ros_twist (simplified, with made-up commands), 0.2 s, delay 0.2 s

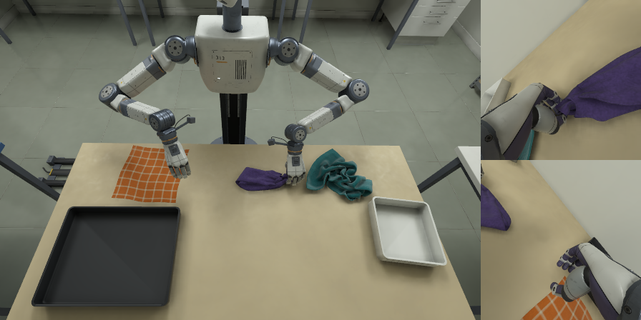R 490 -190 122, 3 2 -100, 90 43 4, 36, tips 15 22 124, 21 72 125, 4 73 125, -12 73 122, -27 75 109. L 472 259 14, 2 0 -100, -100 -9 -2, 3, tips 16 -43 121, 21 -61 124, 5 -60 124, -13 -58 122, -28 -60 109. Base. Camera 1002 24 992, -54 1 -84, 0 100 2

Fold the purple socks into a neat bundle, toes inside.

right_twist: {linear: {x: 0.000, y: 0.000, z: 0.000}, angular: {x: 0.00, y: 0.00, z: 0.00}}
right_gripper: {position: 0.035}
right_thumb: {thumb_x: 0.000, thumb_y: 0.000, thumb_z: 0.000}
right_index: {index_x: 0.000, index_y: 0.000, index_z: 0.000}
right_middle: {middle_x: 0.000, middle_y: 0.000, middle_z: 0.000}
right_ring: {ring_x: 0.000, ring_y: 0.000, ring_z: 0.000}
right_little: {little_x: 0.000, little_y: 0.000, little_z: 0.000}
left_twist: {linear: {x: 0.003, y: -0.020, z: 0.073}, angular: {x: 0.00, y: 0.00, z: 0.00}}
left_gripper: {position: 0.000}
left_thumb: {thumb_x: 0.000, thumb_y: -0.005, thumb_z: -0.001}
left_index: {index_x: -0.003, index_y: 0.007, index_z: 0.002}
left_middle: {middle_x: 0.001, middle_y: 0.005, middle_z: 0.002}
left_ring: {ring_x: 0.000, ring_y: 0.005, ring_z: 0.000}
left_little: {little_x: 0.000, little_y: 0.006, little_z: 0.000}
cmd_vel: {linear: {x: 0.000, y: 0.000}, angular: {z: 0.00}}
